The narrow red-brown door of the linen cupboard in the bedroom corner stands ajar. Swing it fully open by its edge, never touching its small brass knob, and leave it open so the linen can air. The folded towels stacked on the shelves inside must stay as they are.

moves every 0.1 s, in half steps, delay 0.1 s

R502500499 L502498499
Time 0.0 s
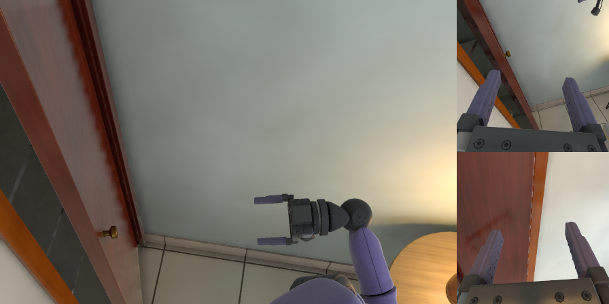C558 R525735360400507495506519402068e586755313 L463730271527507596589536472068e498747206

R492504500507500498500
R475510500518500494500
R456518501533500492500
R439524503546500489500
R422530505559500486500
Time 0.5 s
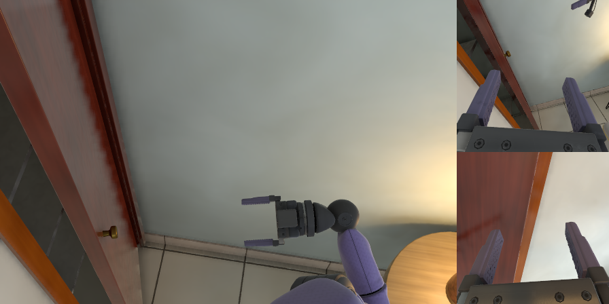C558 R515739360401514497508541409068e582758316 L463729271527507596589536472068e498747206

R410534506573502482500
R406530505579502481500
R413524502581500482500
R420520498584500480500
R427518496584500480500e448518509
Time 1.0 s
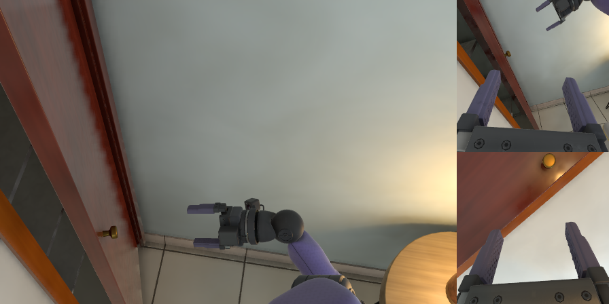C558 R489748361405527514520590460068e570763322 L463729271527507596589536472068e498747205

R434514493584500480500
R436510492584500478500
R440506491585500474500
R443502487588502473500
R448500485588502473500
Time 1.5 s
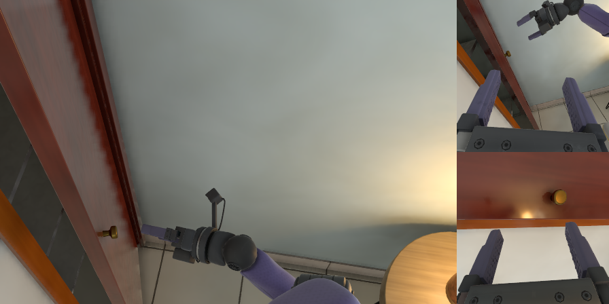C558 R471751359411526537540584536068e557767322 L463729271527507596589536472068e498747205

R451500483589500469500
R455498482585502468500
R463496484577504472500
R472496489564504475500
R480496491551504480500
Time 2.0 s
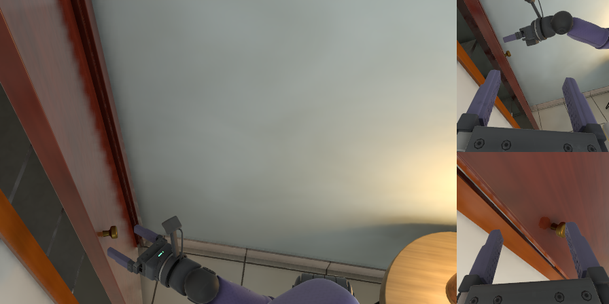C558 R459750355418514556557524579068e548768319 L463730271527507596589536472068e498747205

R486496492539502485500
R491498496528502489500
R496498499514502493500
hold
hold
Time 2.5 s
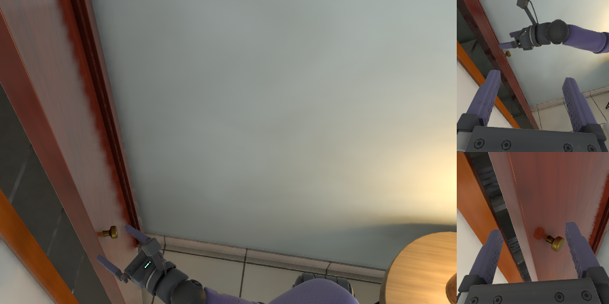C558 R456750354420508559560501580068e545768318 L463729271527507596589536472068e499747205

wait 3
R506498502
hold
hold
R500498500
R494498498499504498500
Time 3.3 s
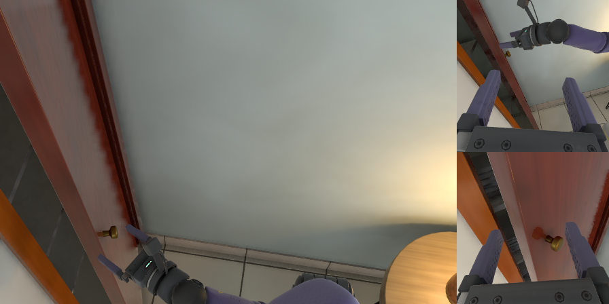C558 R456750354420509559560501580068e545768318 L463729271527507596589536472068e498747205

R484498498495508495500
R473498501494512492500e446492492
R465498507492514490500
R462498519492514490500
R464498528494510492500
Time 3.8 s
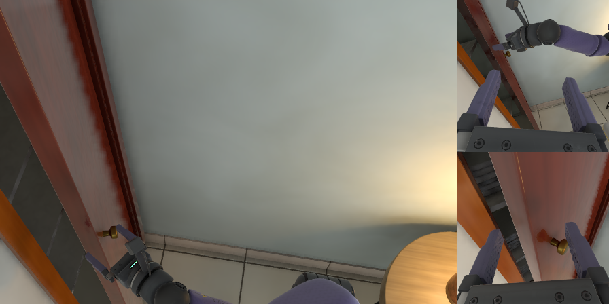C558 R449750355427517566567500574068e531766316 L463730271527507596589536472068e499747205

R471498534497506497500
R477500533
R487500526498500499500
R493498519498500499460
R497498512500500500460
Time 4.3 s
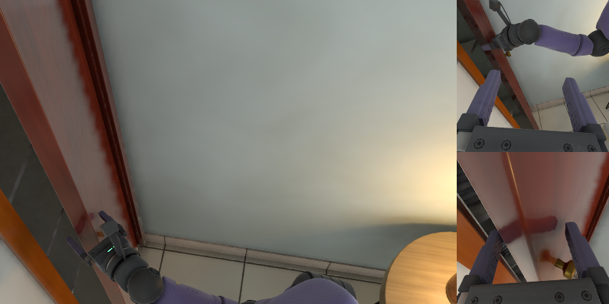C558 R441750363431521569570500571068e524763320 L463729271527507596589536472068e499747205

R499498504500500500460
R502500501500500500460
R502500501500498500490
R502500501500496500490
R500500500500496500490
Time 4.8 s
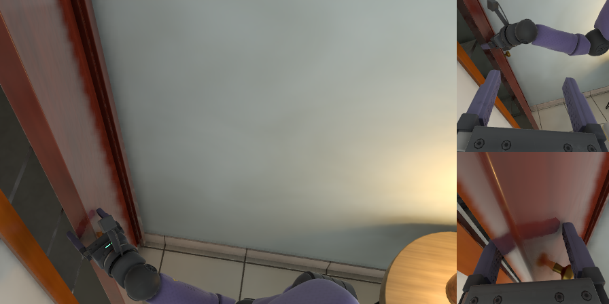C558 R441750364432521570572500570062e523762319 L463729271527507596589536472068e499747205

hold
hold
hold
R512500501
R524500502
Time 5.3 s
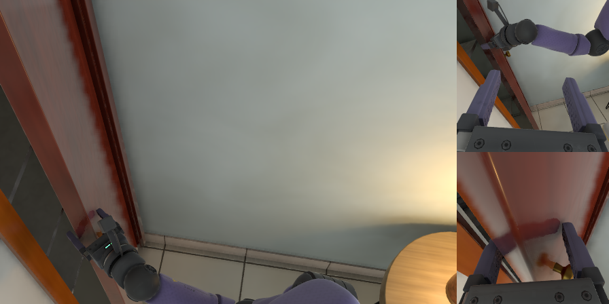C558 R441750364432521570572500569061e524763319 L462730271527507596589536472068e499747205

R541500502
R552500505499496498500
R568500509499498498490
R581500515499500498460
R593500524499500498490e575508523
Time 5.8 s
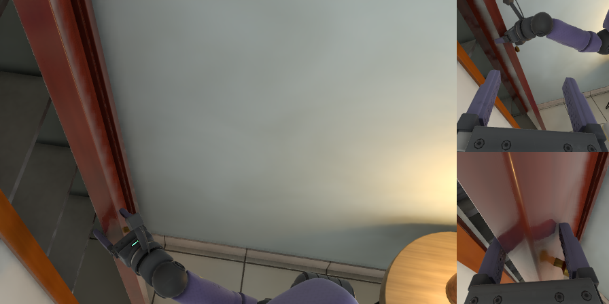C558 R457750366431523569571500570052e538767321 L463730271527507596589536472068e499747205

R600500530499500498490e582504527
R600500536499502498460e582496525
R597500542499504498490
R593498547499504498490
R590498550497504497490
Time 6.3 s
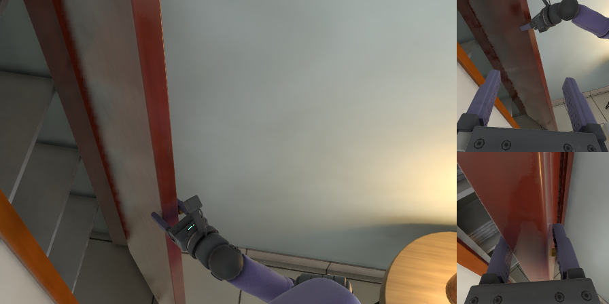C558 R484750376434526570573500568040e562765327 L463729271527507596589536472068e498747205

R589498554497506497490
R588498560499508498490
R585498563499508498465
R584498567499510498500
R582498573497514497500
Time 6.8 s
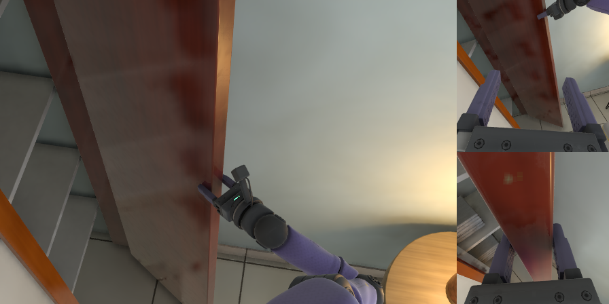C558 R506750393437529572576500566039e582754331 L463729271527507596589536472068e498747205

R577498578497516497509
R572498581497516497500
R568498582497516497500
R557500577497514497500e508468533
R547500574498512499500e503468536
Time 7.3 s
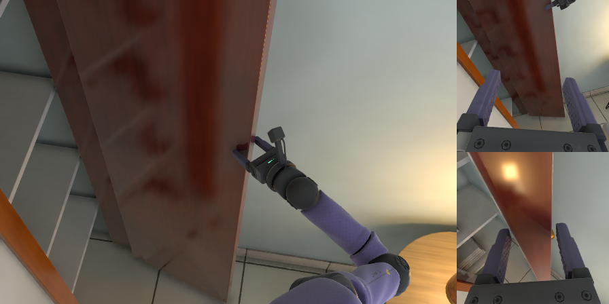C558 R524750415446533577582500557048e589743339 L463729271527507596589536472068e498747206

R539498566498510499500
R531498556499508498500
R525498548499508498500e485492527
R519500540e480502522
R515500531500506500500e483500518
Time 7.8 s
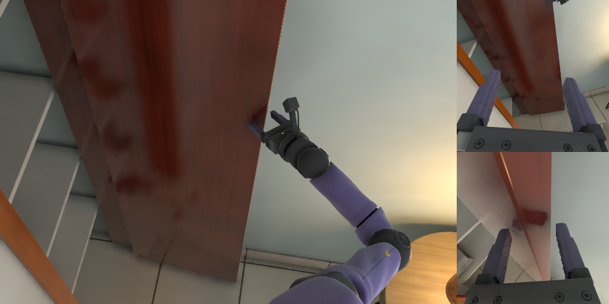C558 R532750432451535580586500552048e587738347 L463729271527507596589536472068e498747205

R512498524e490494516
R509498515
R506498508500502500500
hold
R504500507500502500500
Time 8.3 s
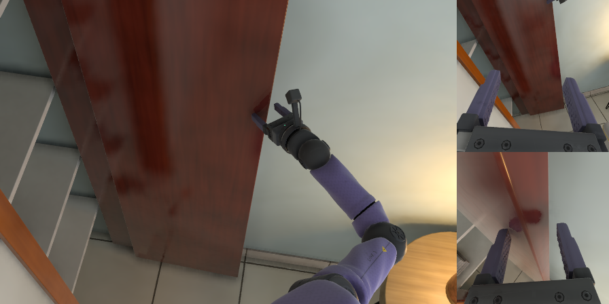C558 R533750435453535581587500550050e586736350 L463730270527507596589536473068e498747205

hold
hold
R504500501500502500518
R505500495
R510500486
R515498475
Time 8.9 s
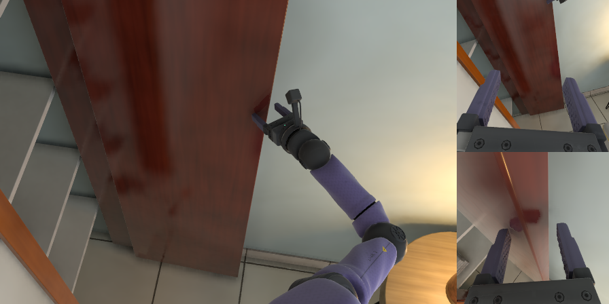C558 R534750434454535581587500550064e587737348 L463729272527507596589536472068e498747206

R520496462e512518468
R525496451e515524458
R529498443e519522449
R534500439e518522439
R537500437e515520436
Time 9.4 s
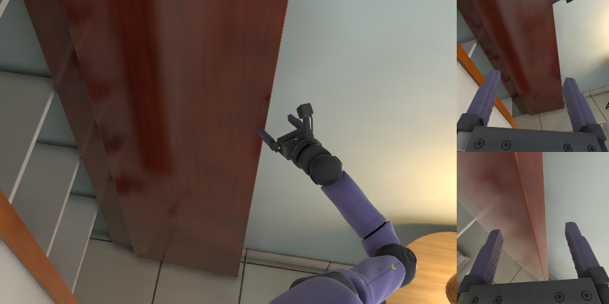C558 R541750422454535581587500549068e592742335 L463729271527507596589536472068e498746205

R534500439e513518435 L502500499
R528500449e510512447
R520500462e504508462
R513500481e499506479
R506500493e499502496
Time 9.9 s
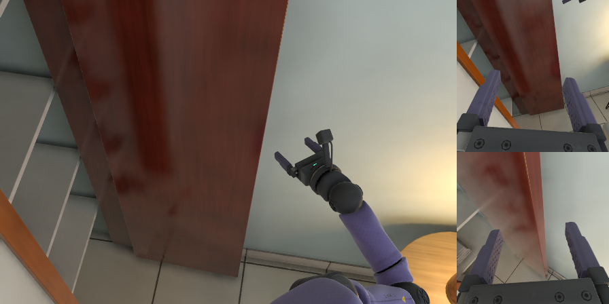C558 R548750409454535581587500549068e594745322 L463730271527507596589536472068e498747206

hold
hold
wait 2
R501498496
hold
hold
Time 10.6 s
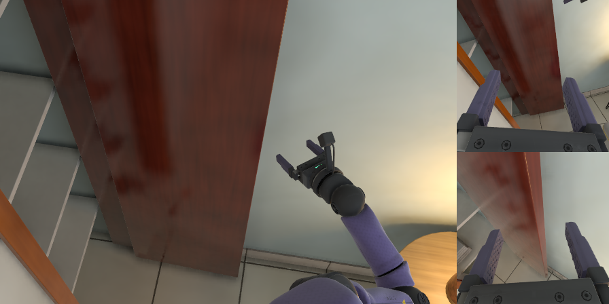C558 R548750409454535581587500549068e595745322 L463730271527507596589536472068e498747206

R503500497
hold
hold
hold
hold
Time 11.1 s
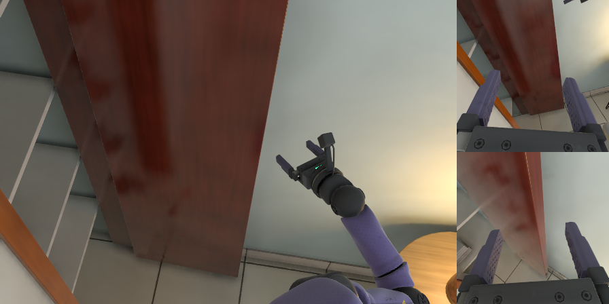C558 R548750409454535581587500549068e595745321 L463730271527507596589536472068e498747206

hold
hold
hold
hold
hold
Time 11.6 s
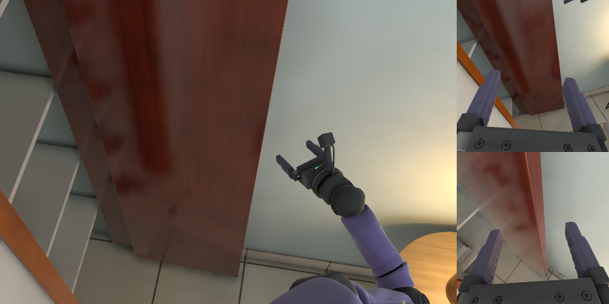C558 R548750409454535581587500549068e595745321 L463730271527507596589536472068e498747206

done
